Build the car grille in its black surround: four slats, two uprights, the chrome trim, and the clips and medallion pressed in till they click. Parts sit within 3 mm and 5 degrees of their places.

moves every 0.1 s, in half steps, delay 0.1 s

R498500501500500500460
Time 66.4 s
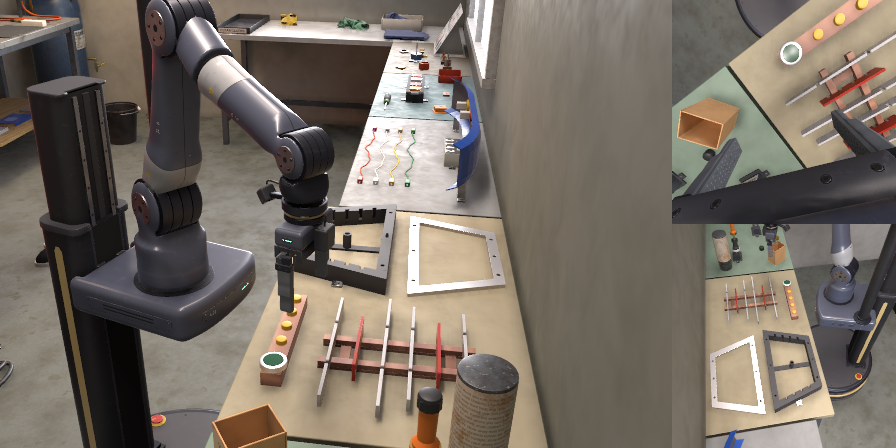C525 R488640484500600501542500591110e435545538

R500504506500502500460
R504510513500502500460
R508518525500510500460
R509526535500524500460
R511530541500532500460
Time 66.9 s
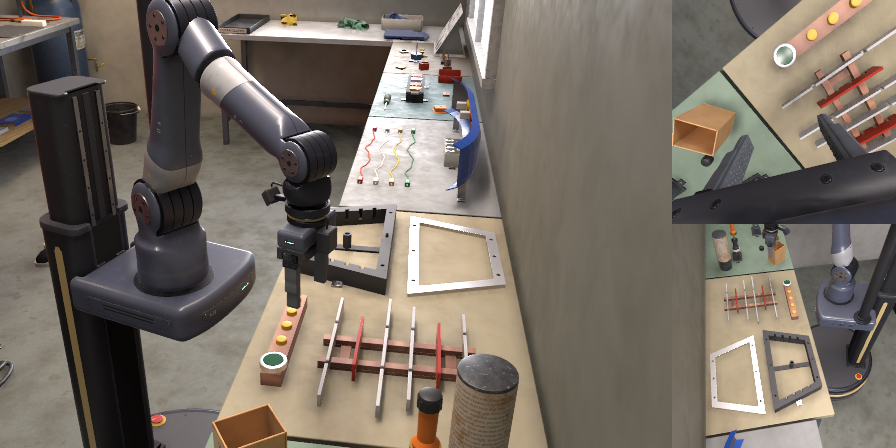C525 R489643488499600501548500588075e436545538

R512530543499536498460
R511530541499538498464
R513530540502538499500
R513530540502536499500
R511530541500536500500
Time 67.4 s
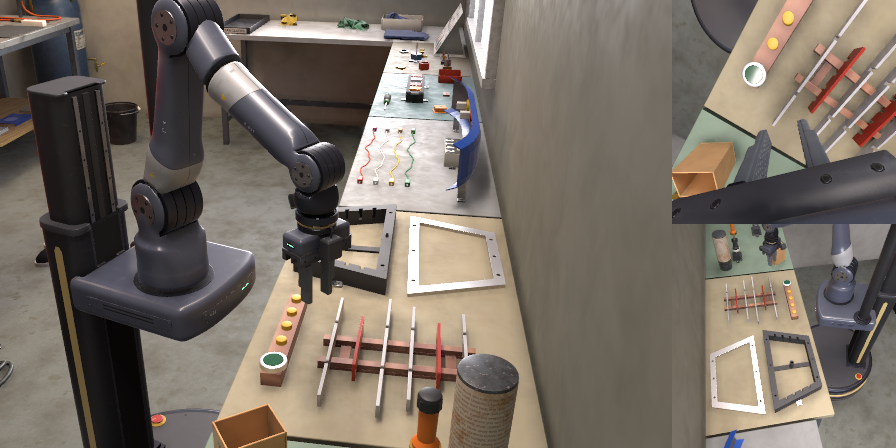C525 R493652499500600501575500566030e438545540

R511528541500538500500
R511530541499538498500
R510530539499536498500
R510532539502536499500
R512534538502538499500
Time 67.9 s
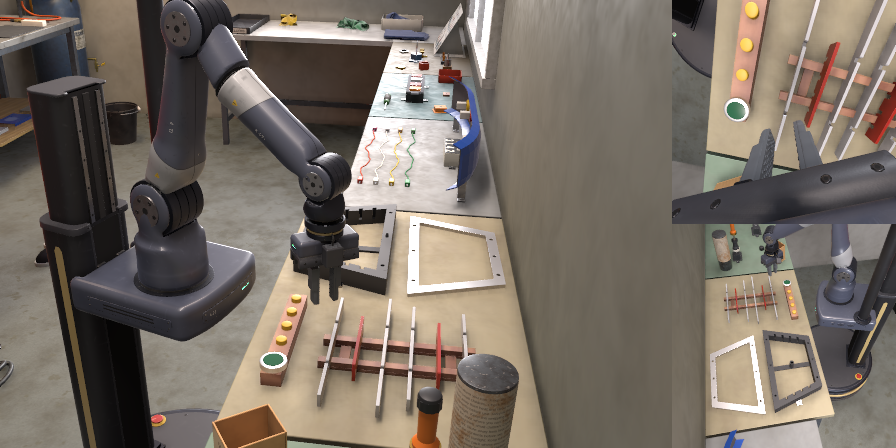C525 R496660510500600500593500536026e441545542

R512534536500538500500
R509534535500538500500
R509536533500538500500
R509538533499536498500
R509542533501534497500
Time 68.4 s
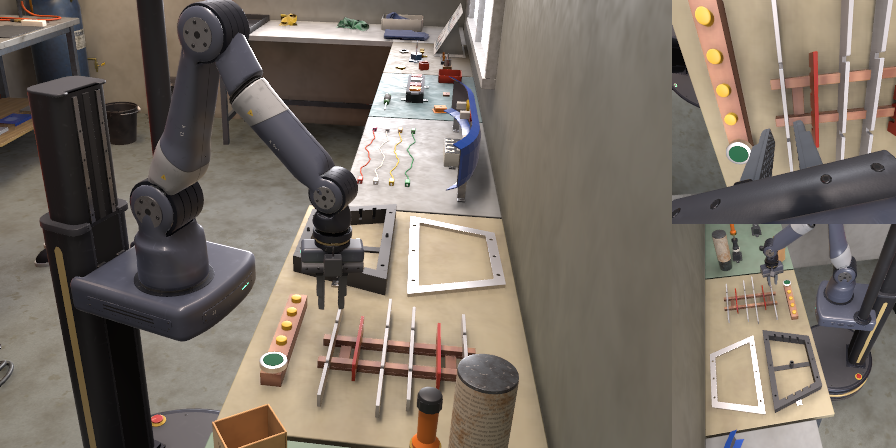C525 R499670519499600500600501501026e448547542

R509540529502524499500
R507534521500514500500
R502524514
R501514508
R501506504
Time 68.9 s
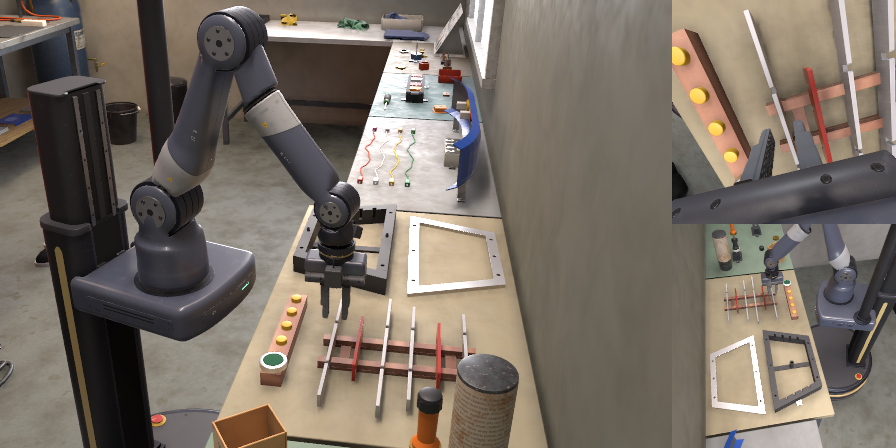C525 R501679525500600500599500485026e456550542

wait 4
R497498499
hold
hold
R497500499
R496510499
R496524501
R498542501
